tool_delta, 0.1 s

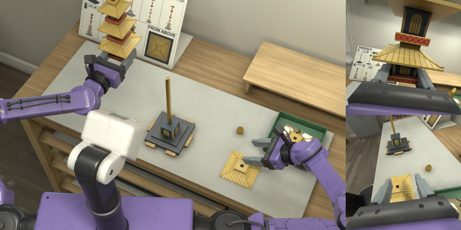R 220 1349 796, -72 57 39, 48 0 88, 61. L -169 1087 993, 46 0 89, 89 0 -46, 57. Camera 1448, -2 82 57, 100 2 0

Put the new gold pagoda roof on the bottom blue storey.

R502473518502500498500 L501500500500500500490
